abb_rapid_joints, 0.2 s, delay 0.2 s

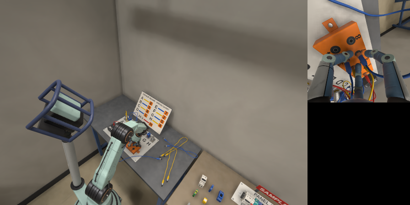R joints -14 25 103 22 59 -127, 382 191 59, -31 30 -90, -53 74 42, 34, tips 0 -24 146, 22 12 147, -24 12 146. Torso joints 262. Base. Camera -92 -408 1191, 60 48 -64, 67 -74 7
MoveAbsJ [-13.9,25.2,103.2,22.4,59.5,-126.9], vmax, fine, tool0;
g_MoveTo 34.4;
Set_thumb [0.0,-23.7,146.5];
Set_index [22.0,12.3,146.5];
Set_middle [-23.7,12.2,146.1];
Set_torso [262.1];
Set_base [0.0,0.0,0.0];

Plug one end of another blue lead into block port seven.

MoveAbsJ [-25.5,17.4,112.1,-1.2,44.0,-88.5], vmax, fine, tool0;
g_MoveTo 31.2;
Set_thumb [0.0,-24.0,146.5];
Set_index [20.2,11.8,146.6];
Set_middle [-21.0,11.9,146.9];
Set_base [0.0,0.2,0.0];
